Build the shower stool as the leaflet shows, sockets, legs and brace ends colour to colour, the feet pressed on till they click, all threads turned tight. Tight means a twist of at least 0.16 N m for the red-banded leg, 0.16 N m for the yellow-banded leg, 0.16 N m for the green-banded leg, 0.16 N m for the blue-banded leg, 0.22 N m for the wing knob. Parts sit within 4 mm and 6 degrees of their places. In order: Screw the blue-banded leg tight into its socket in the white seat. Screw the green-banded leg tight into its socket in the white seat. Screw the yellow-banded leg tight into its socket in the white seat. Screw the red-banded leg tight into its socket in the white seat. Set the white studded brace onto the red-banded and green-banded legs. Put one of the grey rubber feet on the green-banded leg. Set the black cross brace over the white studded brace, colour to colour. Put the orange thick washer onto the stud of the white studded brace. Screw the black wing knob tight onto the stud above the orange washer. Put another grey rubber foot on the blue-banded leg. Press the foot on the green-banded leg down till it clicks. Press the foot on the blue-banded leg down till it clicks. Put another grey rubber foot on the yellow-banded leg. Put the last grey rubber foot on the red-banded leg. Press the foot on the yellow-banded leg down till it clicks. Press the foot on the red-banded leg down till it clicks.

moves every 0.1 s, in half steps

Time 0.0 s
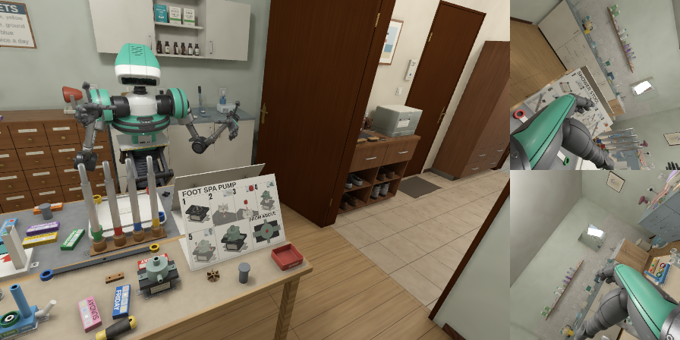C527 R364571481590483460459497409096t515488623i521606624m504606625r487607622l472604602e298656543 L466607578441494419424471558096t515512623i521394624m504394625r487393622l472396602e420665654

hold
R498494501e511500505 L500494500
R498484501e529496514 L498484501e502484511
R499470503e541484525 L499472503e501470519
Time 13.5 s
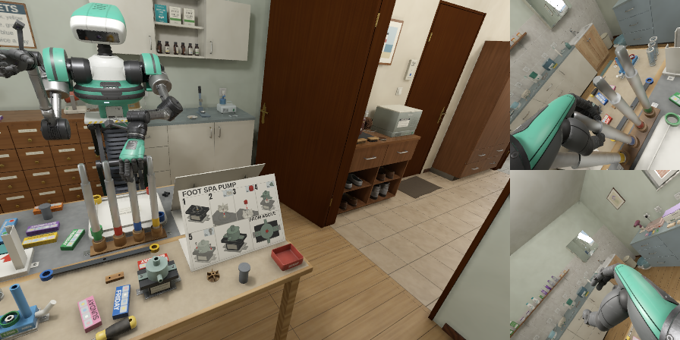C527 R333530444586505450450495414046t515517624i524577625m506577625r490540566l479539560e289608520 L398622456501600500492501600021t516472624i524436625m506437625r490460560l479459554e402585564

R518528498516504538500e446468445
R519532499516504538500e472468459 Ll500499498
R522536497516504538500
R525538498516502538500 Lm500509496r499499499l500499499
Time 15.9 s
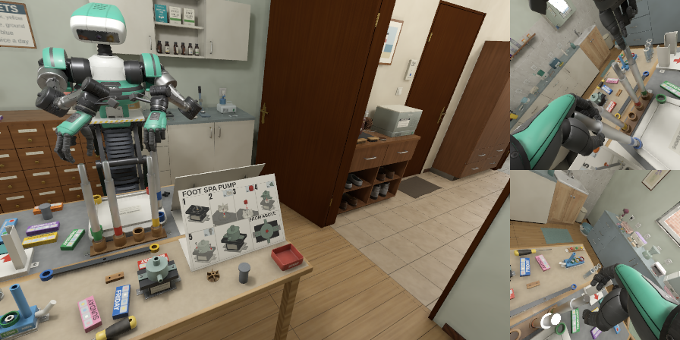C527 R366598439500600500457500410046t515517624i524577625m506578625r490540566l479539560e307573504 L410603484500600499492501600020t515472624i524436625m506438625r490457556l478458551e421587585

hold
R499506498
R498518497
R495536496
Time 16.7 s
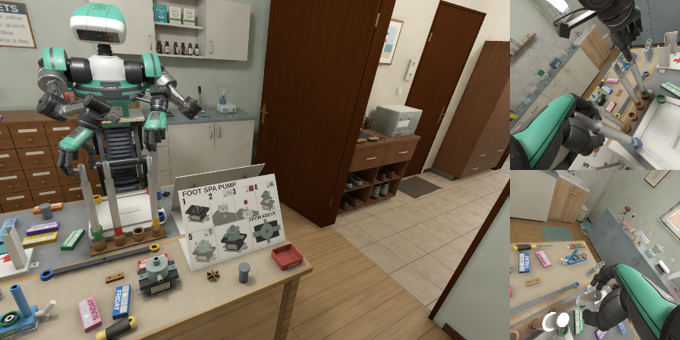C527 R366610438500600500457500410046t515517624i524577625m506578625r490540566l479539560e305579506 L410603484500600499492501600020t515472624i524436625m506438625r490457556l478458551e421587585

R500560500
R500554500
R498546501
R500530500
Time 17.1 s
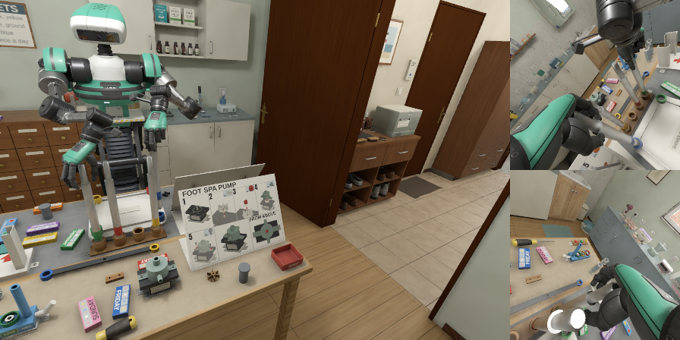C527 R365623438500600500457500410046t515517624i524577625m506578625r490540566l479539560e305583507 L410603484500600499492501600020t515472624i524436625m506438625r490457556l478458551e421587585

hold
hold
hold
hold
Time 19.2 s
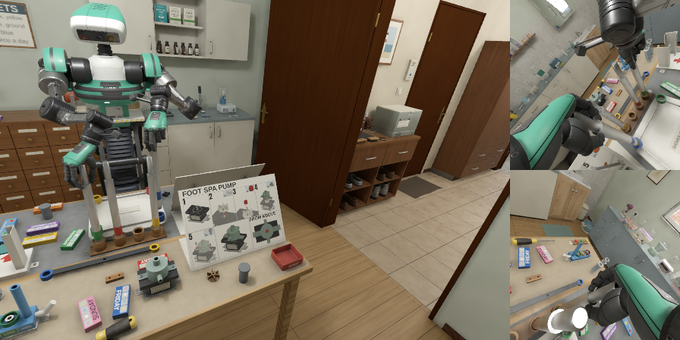C527 R365623438500600500457500410023t515525625i524564626m506562626r490540566l479539560e305583508 L410603484500600499492501600020t515472624i524436625m506438625r490457556l478458551e421587585

Rt501508498i499497499m500497498r500500499l500500499
Rt502518495i499494497m500494496r500500497l500500497
Rt502524493i499491497m500491496l501500497
R500496500t502522493i499490497m500490496r500500497
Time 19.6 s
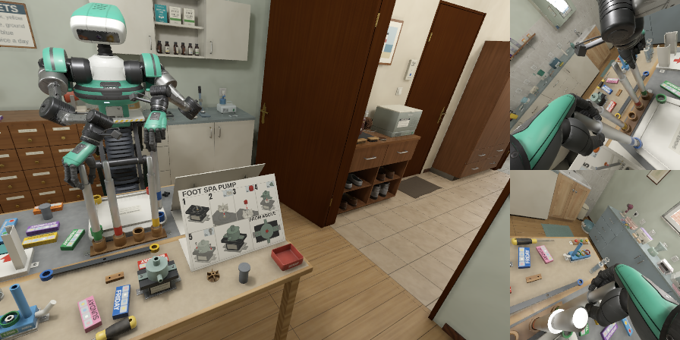C527 R365623438500600500457500410020t515528624i524564625m506562625r490540563l479539557e305583508 L410603484500600499492501600020t515472624i524436625m506438625r490457556l478458551e421587585

R500480500i498489497m499489496r500500497l501501497
R500462500r500500497
R500442500r500500497l500500498
R498432501r500501497l500500498
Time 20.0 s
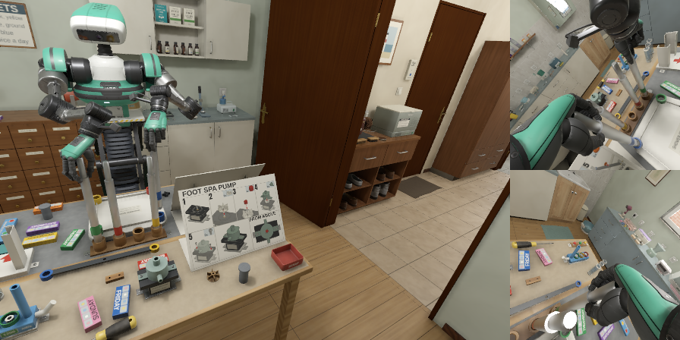C527 R366615438500600500457500410020t515528624i524564625m505562625r490540560l479540554e305581507 L410603484500600499492501600020t515472624i524436625m506438625r490457556l478458551e421587585

R498432504500492500500e489480483
R496444505500482500500
R493464507500472500500i498488496r500501498l500501499
R492478510500464500500
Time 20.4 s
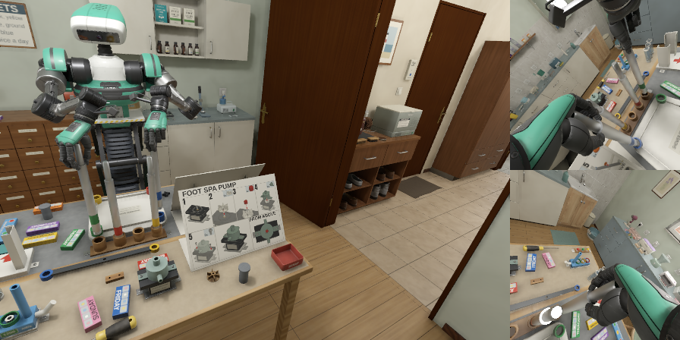C527 R365605439500600500470500405019t515528624i524564625m505562625r490541557l479540552e301580504 L410603484500600499492501600020t515472624i524436625m506438625r490457556l478458551e421587585

R491488511500462500500
R490488514500462500500r499501499l500501499
R490490514500462500500
R490490514500460500500
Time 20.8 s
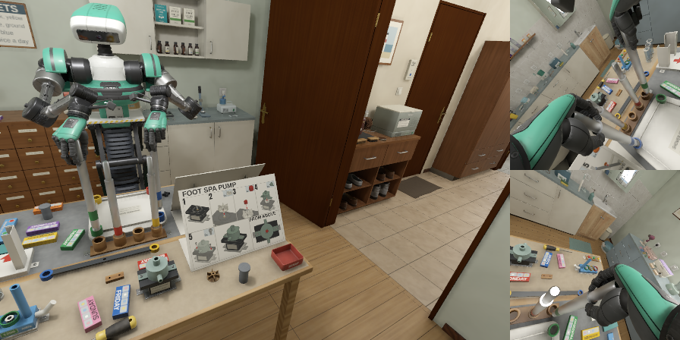C527 R363603441500600500498500400019t515528624i524564625m505562625r490542556l478542551e293584502 L410603484500600499492501600020t515472624i524436625m506438625r490457556l478458551e421587585

R488492515500460500500
R488492515500462500500
R488494515500462500500
R488492515502462499500
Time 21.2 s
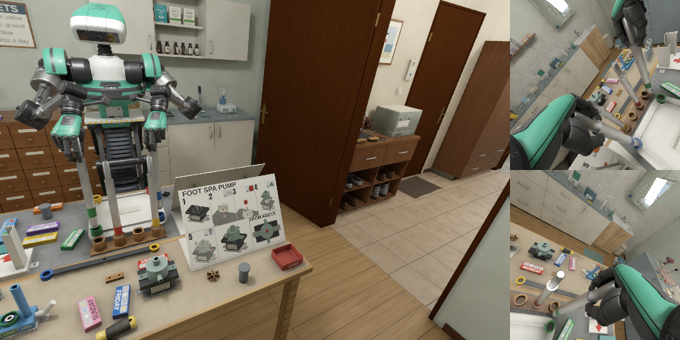C527 R361602444500600499525499403019t515528624i524564625m505562625r490542556l478542551e284587501 L410603484500600499492501600020t515472624i524436625m506438625r490457556l478458551e421587585

R487494516502462499500
R488494518500462500500 L500498500500496500500
R490496517500462500500 L501498502500480500500
R490498517500462500500 L499498503500460500500
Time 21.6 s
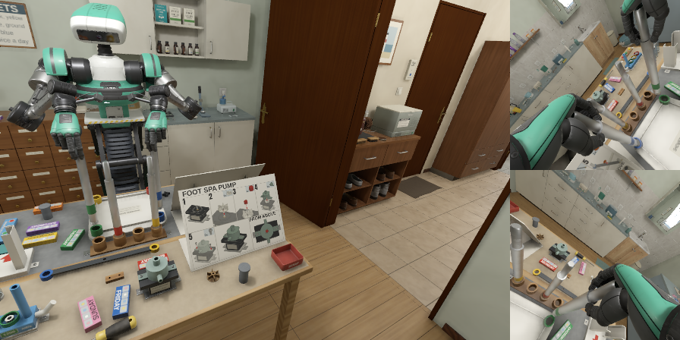C527 R359601448500600500551500414019t515528624i524564625m505562625r490542556l478542551e277589501 L410603484500600499483501599020t515472624i524436625m506438625r490457556l478458551e421587585

R488500515500462500500t501520494r500501499e464500497 L499500503500438500500
R488500515502462499500 L498500501500424500500
R489500512502462499500 L498498501500416500500
R489502512500462500500 L497498499500414500500
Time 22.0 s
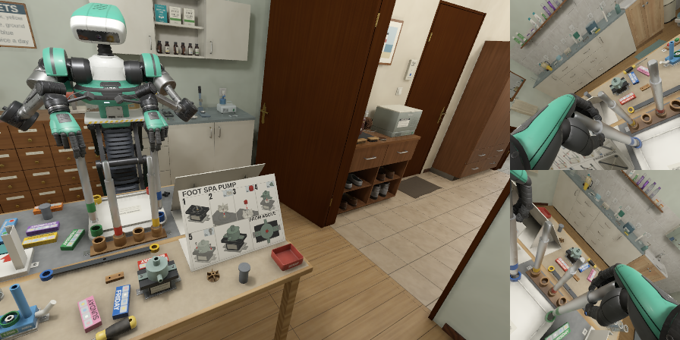C527 R356601451500600500572500431020t515528624i524564625m505561625r490543556l478542551e271589501 L410603484500600499435501576020t515472624i524436625m506438625r490457556l478458551e417589580

R491506511500460500500 L498498501502414499500
R491506511500462500500 L498498501502418499500
R492514510500466500500 L498506501502434499500
R494522509500470500500 L500516500502452499500
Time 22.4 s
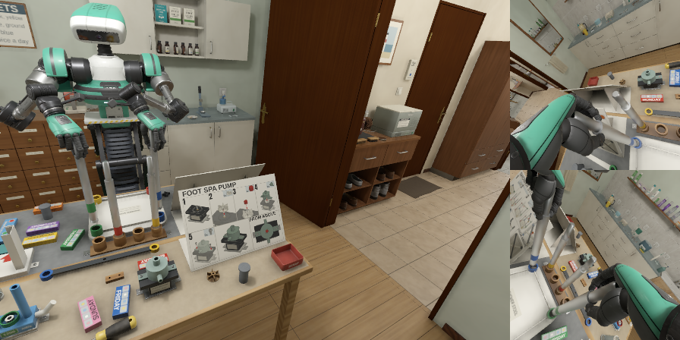C527 R355604453500600500588500452020t515528624i524564625m505561625r490543556l478542551e267590501 L410604484500600499406501533020t515472624i524436625m506438625r490457556l478458551e408588570

R497526507502482499500 L501524502502474499500
R499524503 L501522502
R501514502 L499514503
R501504502
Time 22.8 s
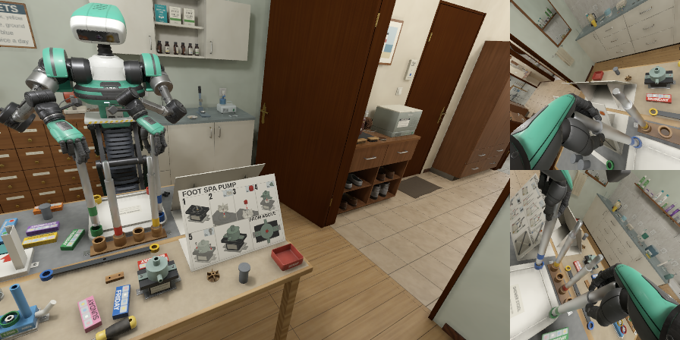C527 R355608453500600501590500457020t515528624i524564625m505561625r490543556l478542551e266591502 L410608484501600500403501526020t515472624i524436625m506438625r490457556l478458551e405589569

hold
L500498500
hold
hold
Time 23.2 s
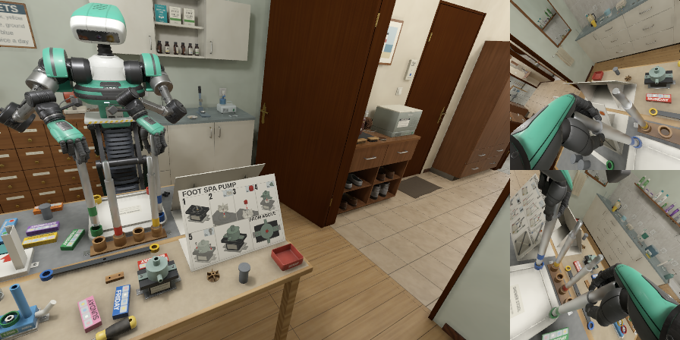C527 R355608453501600501590500456020t515528624i524564625m505561625r490543556l478542551e266592502 L410608484501600500404501526020t515472624i524436625m506438625r490457556l478458551e405589569

R500502500 L499504498498500501500
R501508497 L499508496497500499500
R501512497499500503500 L499514498
R499514498 L499516498t502479493i498511496
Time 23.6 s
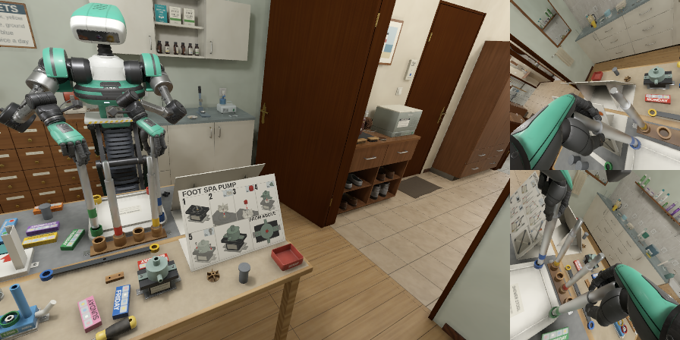C527 R355610453500600501590500456020t515528624i524564625m505561625r490543556l478542551e266592502 L410610484501600499404501526020t515472624i524436625m506438625r490457556l478458551e405590569

R500514500 L500522500
R500516500 L500526500e503506508
R500518500 L498524501
R498522501 L500518500
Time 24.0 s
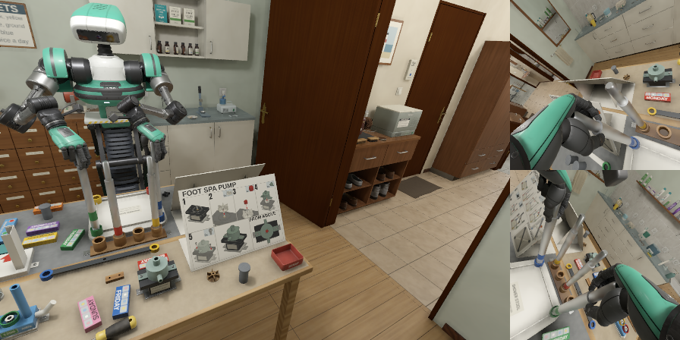C527 R355614453499600500590501456020t514528624i524564625m505561625r490543556l478542551e266593503 L410615484501600499404501526020t515472624i524437625m506438625r490457556l478458551e405591570

R498520501 L498510501
R498516501t501521493m501491496
R500508500
hold
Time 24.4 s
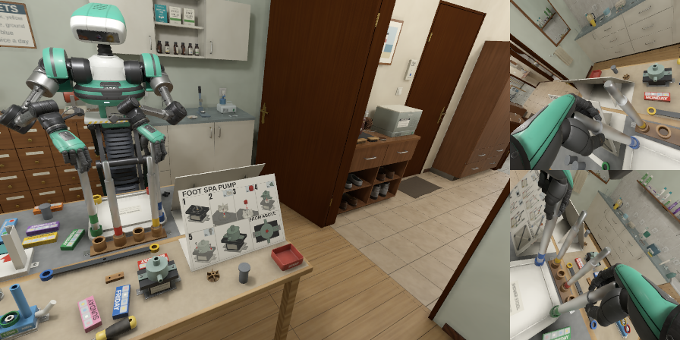C527 R355617453499600500590501456020t514528624i524564625m506562625r490543556l478542551e265594504 L410616484501600499404501526020t515472624i524437625m506438625r490457556l478458551e405592571

hold
R500500500500516500500 L500500500500520500500
R498500501500530500500 L500500500500538500500
R498500501500538500500 L500500500500548500500
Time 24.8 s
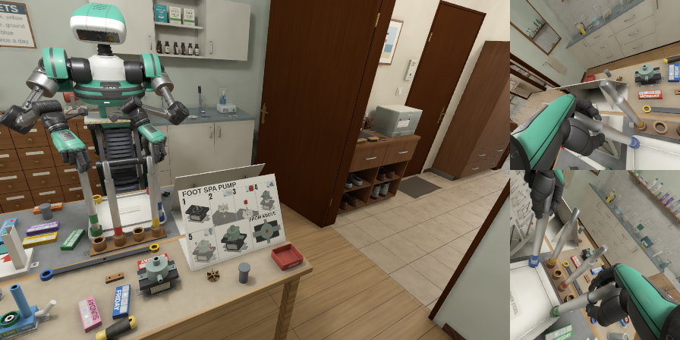C527 R354617453500600500583501445020t513528624i524564625m507562625r490543556l478542551e265595505 L410616484501600499409501542020t515472624i524436625m506438625r490457556l478458551e407592573

R498500501500542500500 L502500499501552502500
R498500501500556500500 L502500499503570501500
R498500501498570501500t504521494 L500500500500586500500e549494554
R498500501498578501500 L500500500499596498500
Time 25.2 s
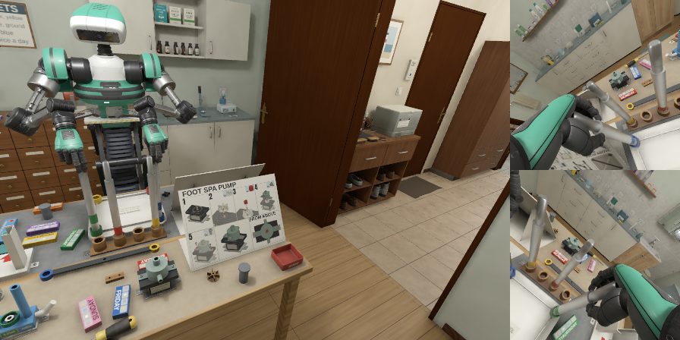C527 R354617453500600500553500415020t513528624i524564625m507562625r490543556l478542551e268597506 L410616483501600500443500582020t516472624i524437625m506438625r490457556l478458551e415592582

R499500503500580500500 L500502500498598501500
R501500502500580500500 L500502500498598501500
R501500502500580500500 L500502500500598500500
R499500503500580500500 L500502500500598500500
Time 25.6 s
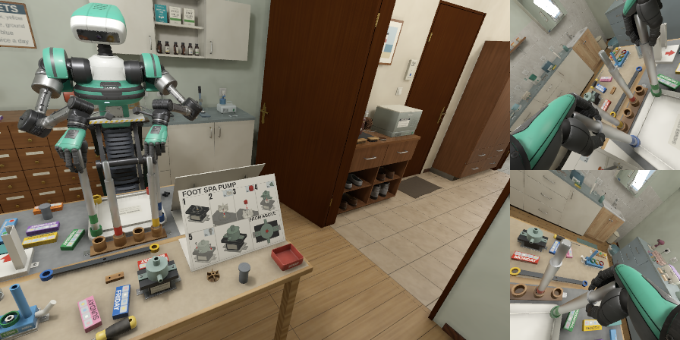C527 R354617453500600500499500400020t513528624i524564625m507562625r490543556l478542551e279599508 L410616483501600500509500600020t516472624i524436625m505438625r490457556l478458551e421589588

R499500503500580500500 L500502500500600500500
R501500502501580502500t505521493 L500502500498600501500
R504498502500576500500e581484520 L498502501501594502500t500479493
R503498501498560501500e593504553 L498500501501576502500
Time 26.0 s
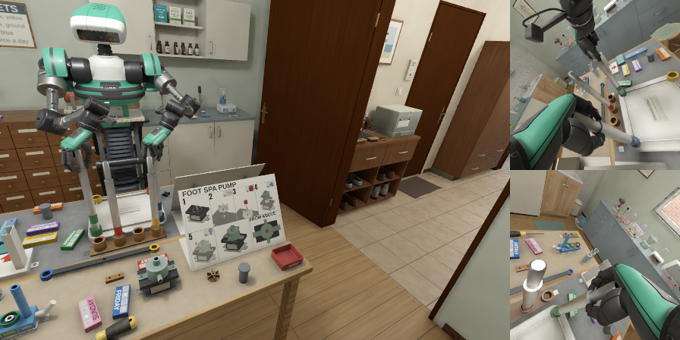C527 R354617453500600500447500415020t514528624i524564625m507562625r490543556l478542551e294597511 L410616483501600500569500573020t516472624i524437625m505438625r490457556l478458551e420584581

R501498502500544500500e586510563 L498500501500556500500
R501500504500534500500e572502553 L498500501500544500500
R499500503498532501500e559490537 L498500501500542500500
R501500502498534501500e558480533 L498502501500544500500
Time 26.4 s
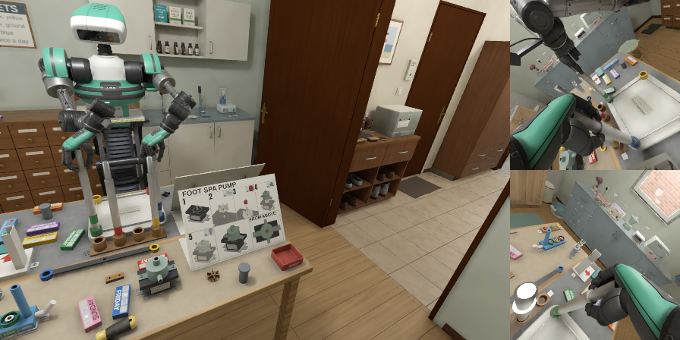C527 R354617454500600500427499432020t515529624i524564625m507562625r490543556l478542551e309597522 L410616483500600500589500546020t515472624i524437625m505438625r490457556l478458551e416579573

R500498500500542500500e561466529 L498502501499552498500
R501500502500548500500e562452523 L498502501499560498500
R501500502500544500500e551450514 L498502501502558499500
R501500502500526500500 L498502501502534499500
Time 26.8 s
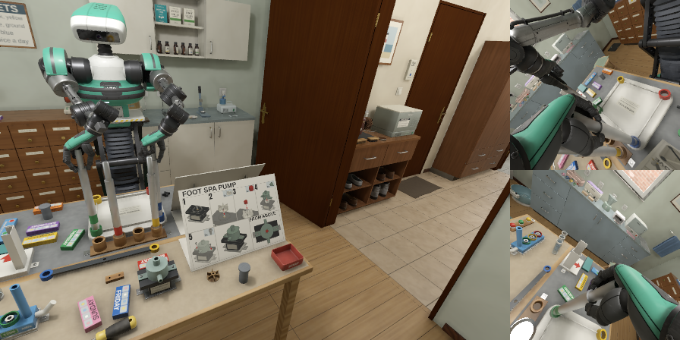C527 R355617454499600500410499457020t516529624i524565625m507562625r490543556l478542551e321589526 L410616483500600500600500510020t515472624i524437625m505438625r490457556l478458551e408569560

hold
L499500503499502498500
R501500502500500500500
hold
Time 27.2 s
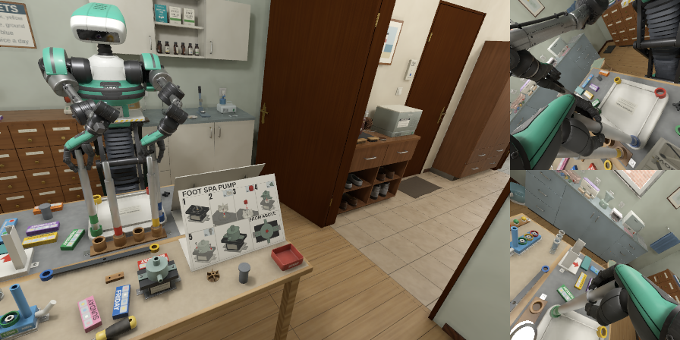C527 R355617454499600500409499459020t516529624i524565625m507562625r490543556l478542551e322587526 L410616483501600499600499508020t515472624i524437625m505438625r490457556l478458551e406567559

hold
Rt502513496i498492498m499493497 L500502500t500485496i499507498m500507497
Rt500503499i500498499m500498499 Lt500497499i500502499m500502499
Rt500499500i500501500m500501500 Lt500501500i500499500m500499500
Rt500499500i500501500m500502500 Lt500501500i500498500m500498500
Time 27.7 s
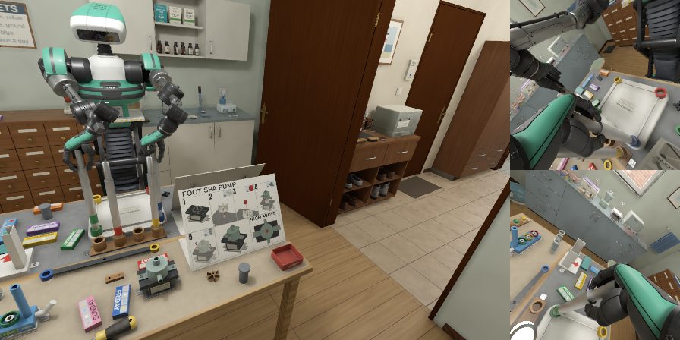C527 R355617454499600500409499459023t516527624i524566625m507564625r490543556l478542551e322587526 L409616483501600499600499508023t515475624i524436625m505437625r490457556l478458551e406567559

Rt500499500i500502500m500502500 Lt500501500i500498500m500498500
Rt500498500i500502500m500502500 Lt500502500i500497500m500497500
Rt500493500i500507500m500509500r500499502l500499501 Lt500506500i500493500m500491500r500501502l500501501
Rt500493500i499508500m500509500r500498506l501497503 Lt500506500i500492500m500490500r500500504l501503503
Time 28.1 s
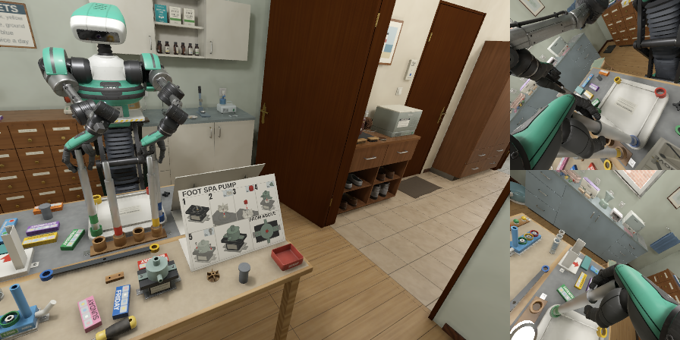C527 R355617454499600500409499459029t516524624i524570625m506568625r490543556l478541551e322587526 L410617483501600499600499508030t515477624i524432625m505433625r490457556l478458551e406567559

Ri499505500r500498506l501498505 Lt500504500m501493500r500501504l500501504
Rr500497504 Lr500503504l501501503
R500498500500494500500r500499505l500500502 L500498500500494500500r500502504l501501505
R501498497500476500500r500501503l500500502e484526501 L500498500500478500500r500501505
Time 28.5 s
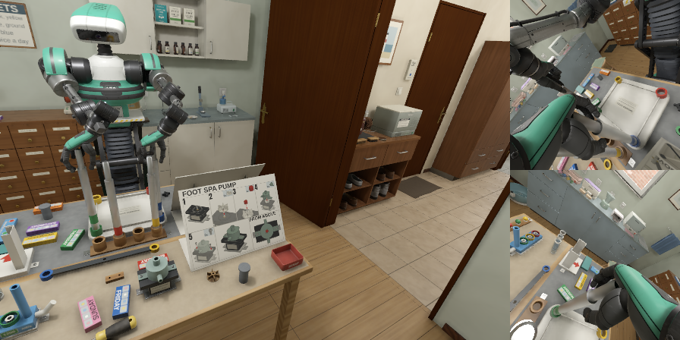C527 R355617454499600500410499457040t515519624i523575625m506574625r490539563l479539556e322587527 L410617483501600499600499509040t515481624i524426625m506426625r490460562l479461556e406567559

R501500497500460500500r500501503e467542498 L501498502501462502500r500499503l500500503
R499500498500452500500l501500502e454548492 L502498503499452503500r500500502
R501498497500444500500e441546484 L501496502498446501500l500500501
R501500497500426500500l500500502e413550467 L499500503500428500500
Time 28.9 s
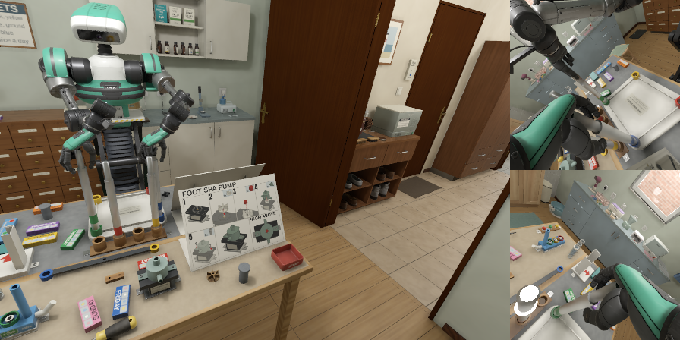C527 R355617453499600500428499431040t515519624i523575625m506574625r490540566l479539558e313596525 L410616483500600499592500540040t515481624i524426625m506426625r490460566l478461559e415577570

R500502500500410500500e392548457 L498500501500412500500
R498502501502400499500l500500501 L498498501498404501500
R498498501502398499500e389522461 L497496499498404501500
R498498501502398499500e388504455 L497498499498404501500
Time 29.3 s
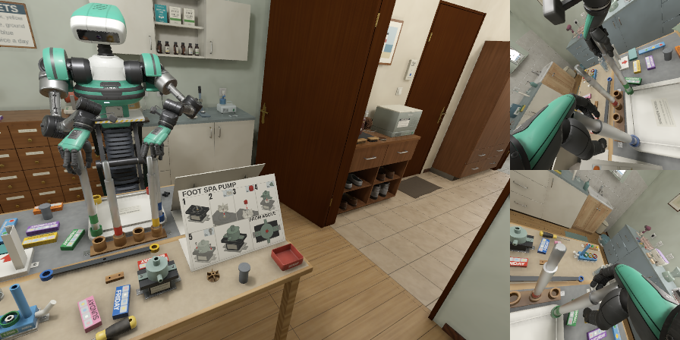C527 R355617453499600500487500401040t516519624i523575625m506574625r490540566l478539560e292604518 L410616484501600500549500587040t515481624i524426625m506426625r490460566l478461559e422585585

R497500499502400499500 L497498499499402503500
R499500498502400499500 L497498499499402503500
R499498498501400497500 L499500498501402502500
R499496498501400497500 L500500500500402500500
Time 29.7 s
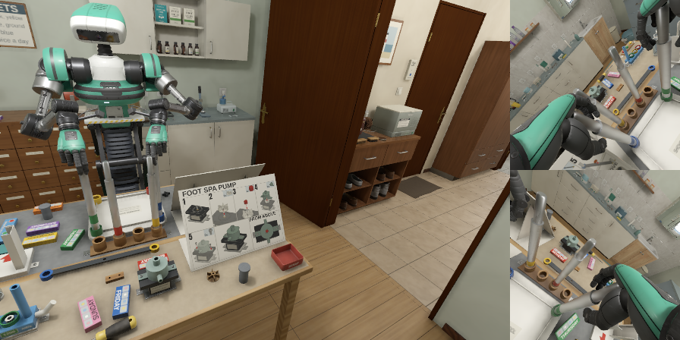C527 R355618454498600500563501422040t516519624i523575625m506574625r490540566l478539560e275604512 L410616484500600499474501597040t515481624i524426625m506426625r490460566l478461559e422589588

R498496497501400497500 L500500500500402500500
R498496494502400499500 L499500498500402500500
R498498494502400499500 L499500498503402501500
R499496496501400497500 L499500498503402501500
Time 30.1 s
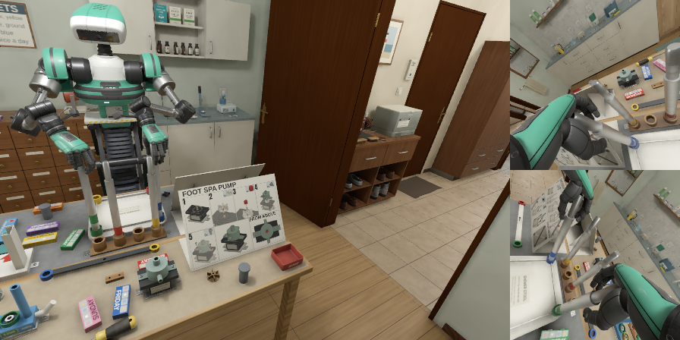C527 R355618454498600500598502482040t516519624i523575625m506574625r490540566l478539560e272598507 L410616483500600499419501558040t515481624i524426625m506426625r490460566l478461559e414591580

R501496497501400497500 L498500501503402501500
R501496497502400499500 L498500501503402501500
R502496499502406499500 L494500499503410501500e451460431
R500496500502428499500 L496500501503432501500e497422446
